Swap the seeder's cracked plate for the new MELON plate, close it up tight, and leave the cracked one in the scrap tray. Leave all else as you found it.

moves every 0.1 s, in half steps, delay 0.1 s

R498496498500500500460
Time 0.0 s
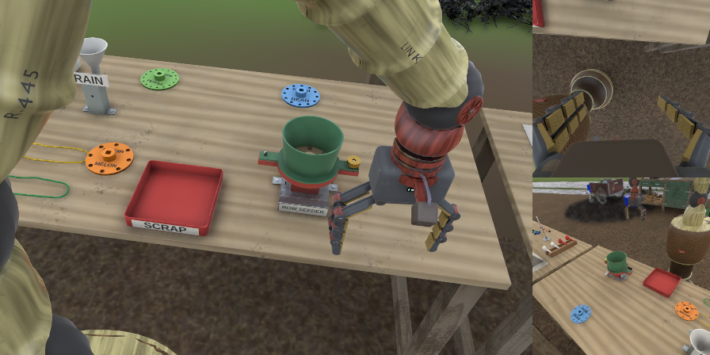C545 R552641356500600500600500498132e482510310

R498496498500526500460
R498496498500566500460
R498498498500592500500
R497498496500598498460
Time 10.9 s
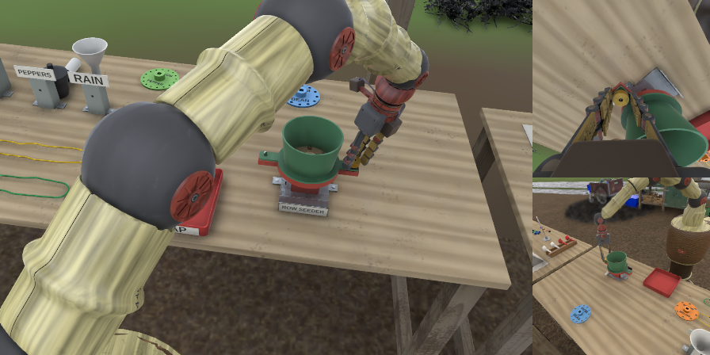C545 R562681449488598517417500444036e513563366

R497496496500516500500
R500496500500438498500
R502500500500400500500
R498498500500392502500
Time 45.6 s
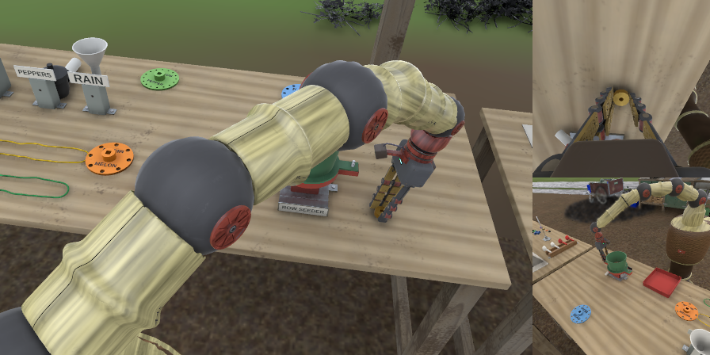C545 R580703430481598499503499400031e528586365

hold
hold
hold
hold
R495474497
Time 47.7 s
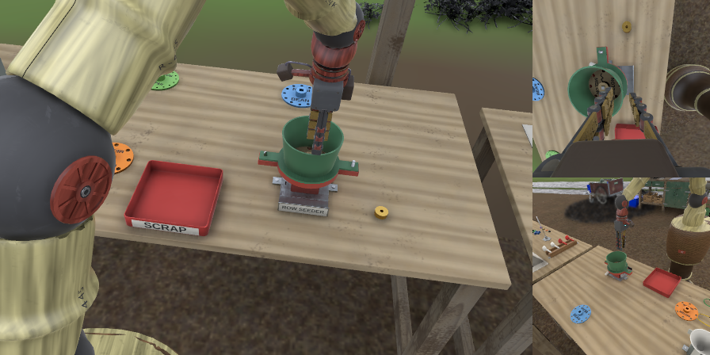C545 R535656435502599512489513401032e489531350

hold
R498496498502500500500
hold
hold
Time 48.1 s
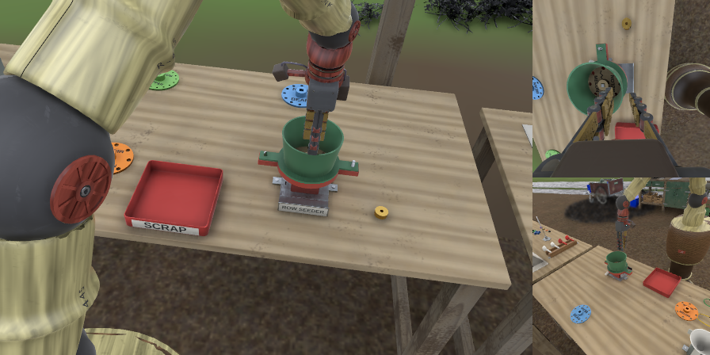C545 R534657435502599513488513402032e488531350

hold
hold
R500496498
R500496500
hold
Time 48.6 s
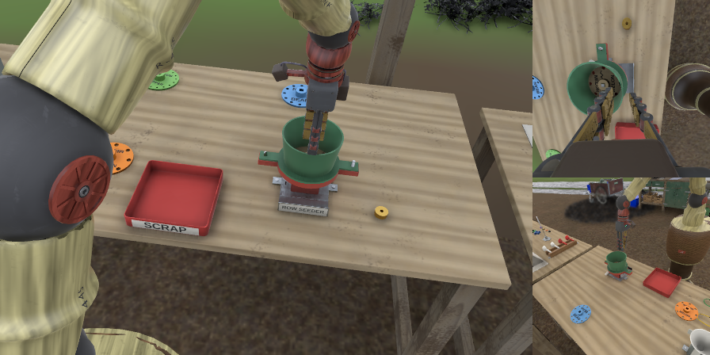C545 R534656435502599513489513402032e488531350

hold
hold
R500514498
R500532498
R500544500
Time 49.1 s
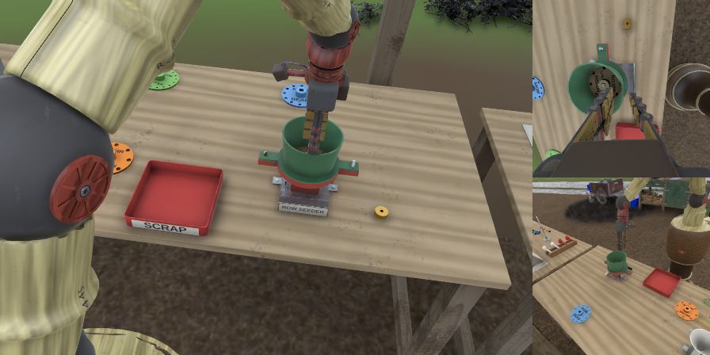C545 R534657435502599513489513402032e488532351

R498542502
R498534502500500500500
R498522500
R498512498
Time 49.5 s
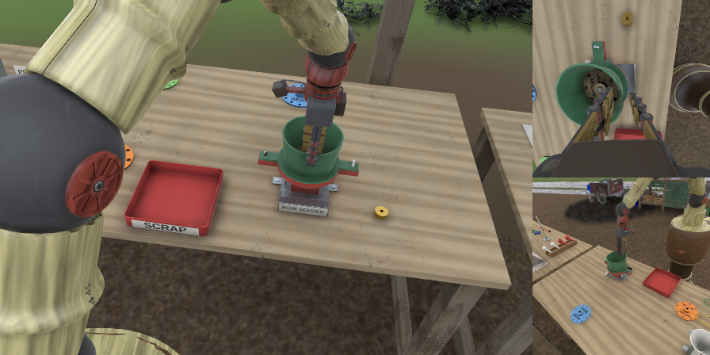C545 R534667436502599513488513401032e490536355

R498506498500500500468
R498502498
R498500498
hold
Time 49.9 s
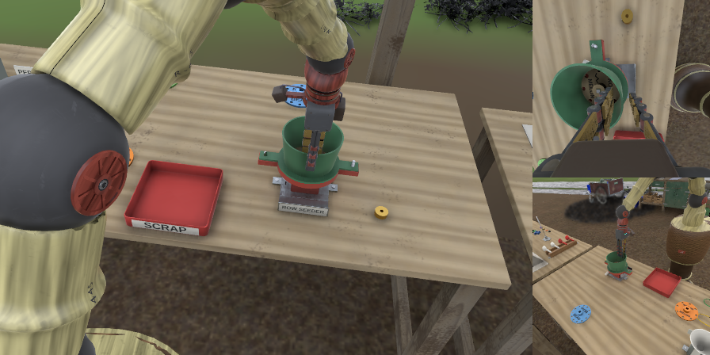C545 R534670437501599512488512401032e491538356

hold
hold
hold
hold
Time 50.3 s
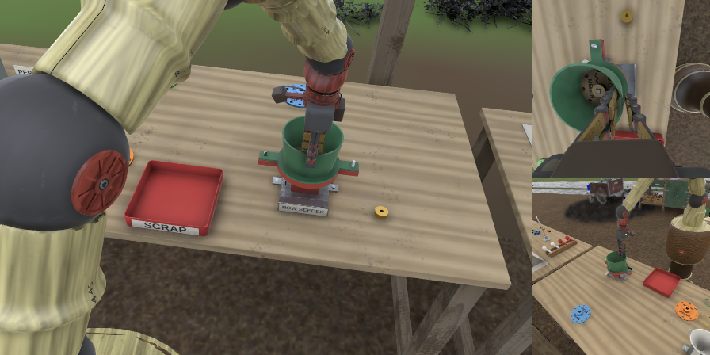C545 R534670437501599512488512401011e491538356

hold
R498482498
R498468498
R498456498
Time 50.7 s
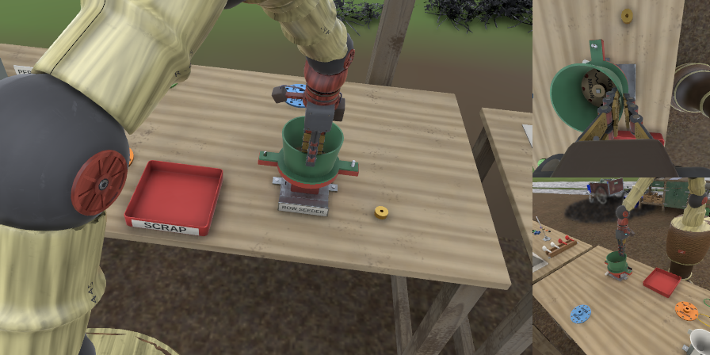C545 R534669437501599512488512401007e491537356

R497454496
R499462496
R500472498
R498484500
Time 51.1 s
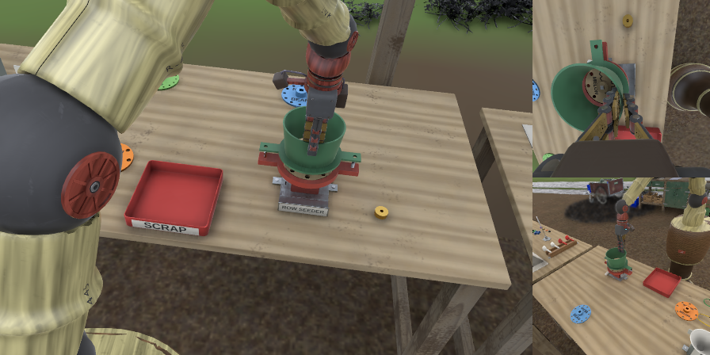C545 R534661436501599512489512401007e489534353

hold
R498496498502500500500
hold
R496494499
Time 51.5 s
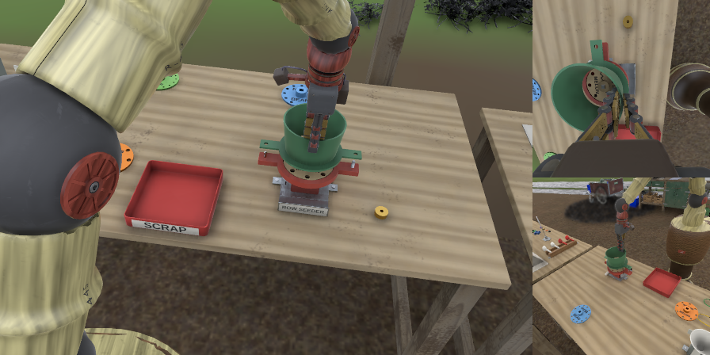C545 R534660437501599512488512401007e489533353

R486494514
R473494534
R456496559
R443496577502500500500
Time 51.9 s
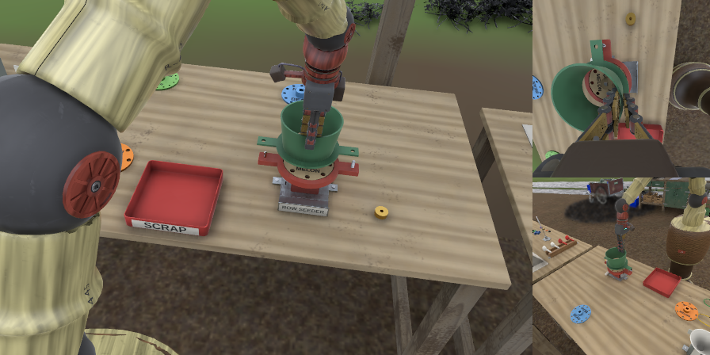C545 R532659440501599512488512401007e488534354

R436494584504500499500
R436494584
R437498582504500499500
R439504580
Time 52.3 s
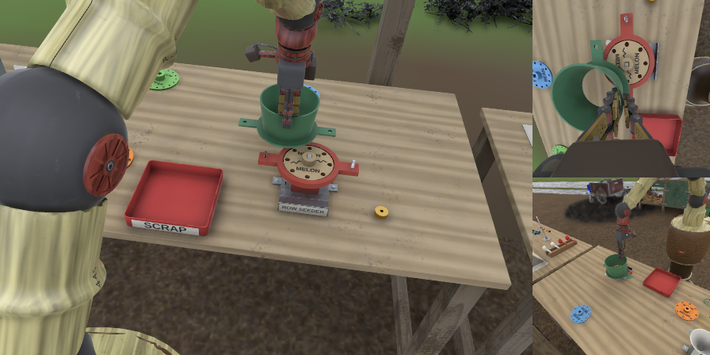C545 R519660458502599513488513401007e483540364

R446522571
R456548557504500499500
R473574534
R486590514
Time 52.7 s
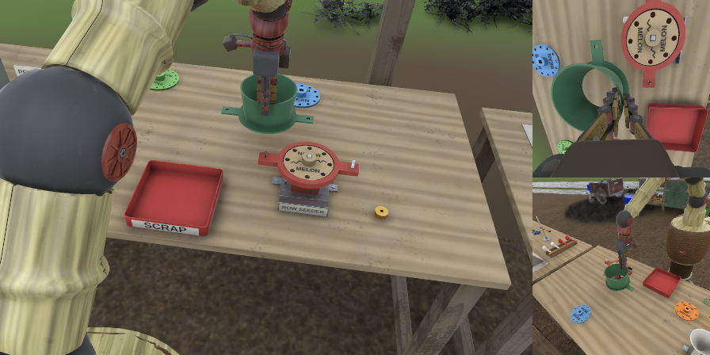C545 R509664472502599513488513402007e478549375

R496586501
R499570496
R499550496
R499534494
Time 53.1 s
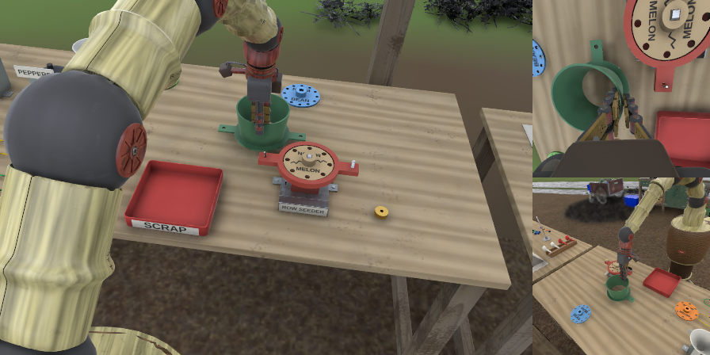C545 R506684476502599514488514402007e479559381

R499516496
R500508498500500500523
R498502498
R498500498
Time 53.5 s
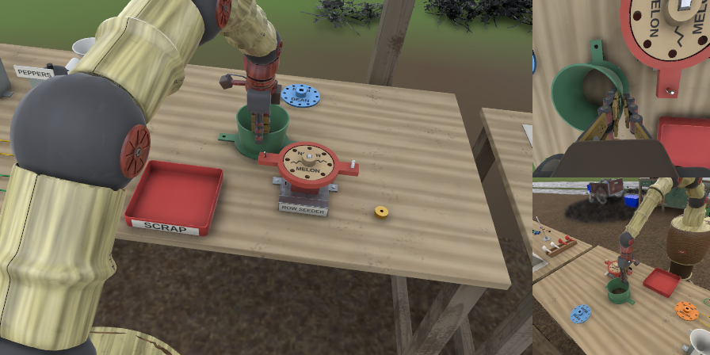C545 R506689476502599514488514402007e480563382

hold
hold
hold
hold
